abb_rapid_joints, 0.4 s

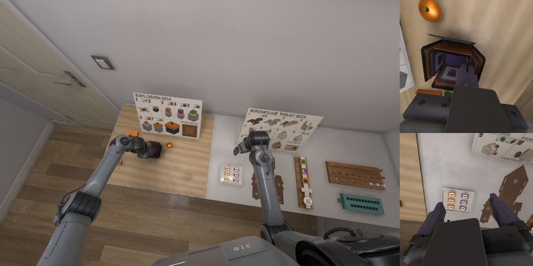R joints -12 -1 7 111 2 -99 -10, 359 -293 202, 0 0 -100, 0 -100 0, 94. L joints 33 26 -50 56 -59 -40 -22, 486 254 82, 3 -1 -100, -93 36 -3, 2. Torso joints 762. Base. Camera 215 -11 990, 35 -7 -93, -20 -98 0
T_ROB_R: MoveAbsJ [-11.9,-1.2,7.4,110.6,2.3,-98.6,-9.8], vmax, fine, tool0;
T_ROB_R: g_MoveTo 94.0;
T_ROB_L: MoveAbsJ [33.4,26.3,-50.2,55.6,-58.8,-40.1,-22.3], vmax, fine, tool0;
T_ROB_L: g_MoveTo 2.1;
Set_torso [762.5];
Set_base [0.0,0.0,0.0];

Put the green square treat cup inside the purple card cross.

T_ROB_L: MoveAbsJ [33.3,27.2,-49.5,57.8,-60.7,-40.9,-20.5], vmax, fine, tool0;
T_ROB_L: g_MoveTo 8.0;
